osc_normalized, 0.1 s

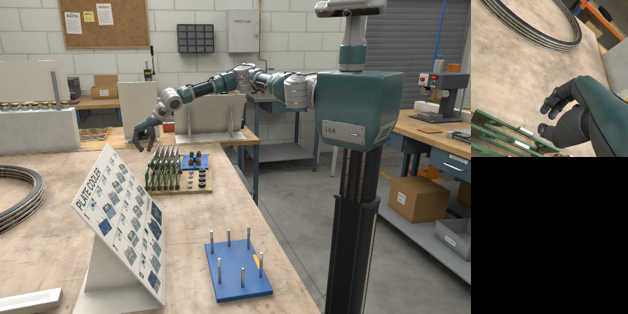R 349 -690 153, 4 -3 -100, 73 -68 5, 13, tips 15 33 125, 24 61 126, 6 61 126, -10 40 66, -22 39 59. Base. Camera 1003 459 545, -67 -67 -32, -70 71 0

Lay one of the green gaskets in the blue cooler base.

[0.001, -0.007, -0.025, 0.000, 0.000, 0.000, 0.73, 0.000, 0.000, 0.000, 0.000, 0.000, 0.000, 0.000, 0.000, 0.000, 0.000, 0.000, 0.000, 0.000, 0.000, 0.000, 0.000, 0.000, 0.000]
